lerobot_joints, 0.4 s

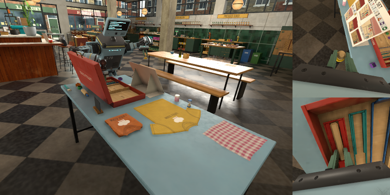R joints 126 59 -114 119 83 -71 -31, 441 -286 27, 1 0 -100, 100 2 1, 17. L joints 152 65 -102 129 -101 65 -131, 514 238 290, 64 -22 -74, -33 -94 0, 25. Torso joints 356. Base. Camera 2016 -975 588, -70 58 -41, 63 78 4
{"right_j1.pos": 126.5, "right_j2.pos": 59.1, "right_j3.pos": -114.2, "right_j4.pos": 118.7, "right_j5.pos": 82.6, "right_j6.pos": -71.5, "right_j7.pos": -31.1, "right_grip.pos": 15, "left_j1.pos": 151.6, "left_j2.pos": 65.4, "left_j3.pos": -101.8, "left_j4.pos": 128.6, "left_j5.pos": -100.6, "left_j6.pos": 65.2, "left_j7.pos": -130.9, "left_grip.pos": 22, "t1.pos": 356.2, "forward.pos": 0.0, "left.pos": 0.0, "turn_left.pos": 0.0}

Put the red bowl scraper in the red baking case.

{"right_j1.pos": 126.5, "right_j2.pos": 59.1, "right_j3.pos": -114.2, "right_j4.pos": 118.7, "right_j5.pos": 82.6, "right_j6.pos": -71.5, "right_j7.pos": -31.1, "right_grip.pos": 29, "left_j1.pos": 151.7, "left_j2.pos": 65.4, "left_j3.pos": -101.8, "left_j4.pos": 128.6, "left_j5.pos": -100.6, "left_j6.pos": 65.2, "left_j7.pos": -130.9, "left_grip.pos": 10, "t1.pos": 356.2, "forward.pos": 0.1, "left.pos": -0.1, "turn_left.pos": 0.0}
